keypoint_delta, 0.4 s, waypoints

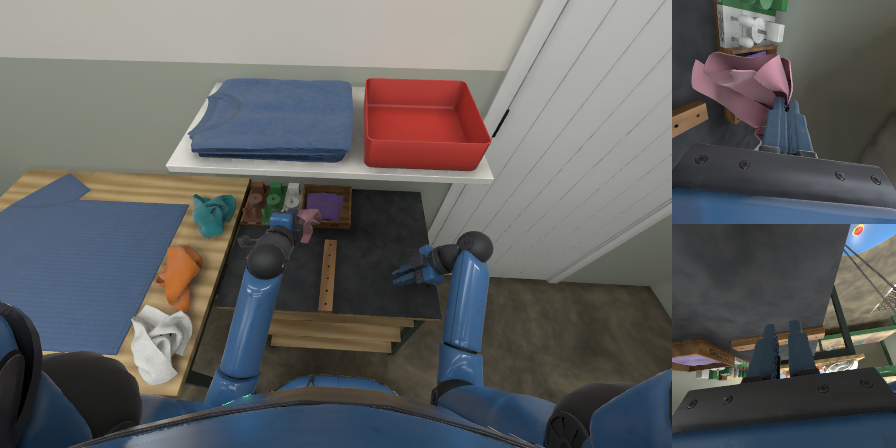R 177 705 318, -60 80 3, -5 0 -100, 15. L -119 589 453, 9 45 89, 4 -89 45, 3. Head 3 54. Camera 794, 0 81 58, 100 0 0

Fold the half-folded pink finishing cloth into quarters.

L499501500501505497501497501 E501500
